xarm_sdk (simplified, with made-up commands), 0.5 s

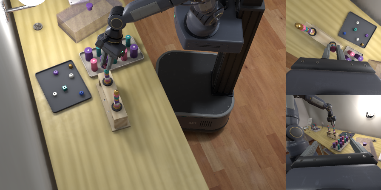R 268 -78 301, 33 94 -10, 94 -33 -6, 110. L 455 467 209, 21 27 -94, 79 -61 1, 20. Base. Camera 289 1452 1537, 1 -54 -84, -100 -6 3
right.set_servo_cartesian([268.3, -78.4, 300.7, -148.8, -83.3, 39.4])
right.set_gripper_position(850)
left.set_servo_cartesian([455.0, 467.1, 209.2, 179.7, -19.8, 52.5])
left.set_gripper_position(155)
base.move(0.0, 0.0, 0.0)

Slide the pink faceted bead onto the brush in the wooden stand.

right.set_servo_cartesian([268.1, -78.6, 300.7, -149.0, -83.4, 39.6])
left.set_servo_cartesian([455.6, 466.7, 190.0, 179.7, -19.8, 52.6])
left.set_gripper_position(270)
